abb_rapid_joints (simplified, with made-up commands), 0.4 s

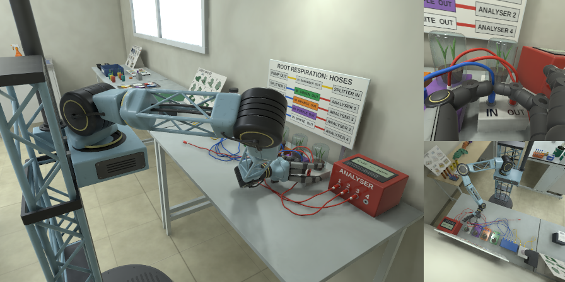R joints 54 82 40 114 -30 -76 46, 822 -173 75, 99 -12 -3, -12 -99 7, 0, tips 0 -14 159, 30 95 176, 0 8 161, -30 95 176. Torso joints 610. Base. Camera -23 -839 659, 46 78 -43, 86 -51 0
MoveAbsJ [54.1,82.3,40.5,113.7,-29.7,-75.5,45.6], v10, fine, tool0;
g_MoveTo 0.0;
Set_thumb [0.0,-14.1,158.9];
Set_index [30.3,94.9,176.4];
Set_middle [0.0,8.1,160.8];
Set_ring [-30.3,94.9,176.0];
Set_torso [609.9];
Set_base [0.0,0.0,0.0];

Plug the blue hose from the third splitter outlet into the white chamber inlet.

MoveAbsJ [53.9,83.3,39.8,112.7,-30.3,-75.2,46.0], v30, fine, tool0;
Set_thumb [0.0,-1.5,151.1];
Set_index [30.3,94.8,176.5];
Set_middle [0.0,-11.7,147.6];
Set_ring [-30.3,94.6,176.1];
